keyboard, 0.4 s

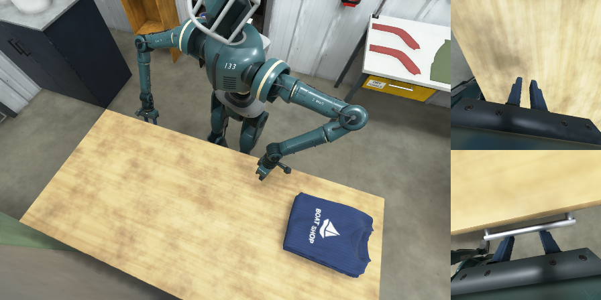R -524 1218 835, -9 93 -36, -94 4 34, 50. L 153 1015 389, -12 98 -13, -65 -17 -74, 17. Base. Camera 1936, -2 88 47, 100 3 0

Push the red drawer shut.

R> d1 f1 w3
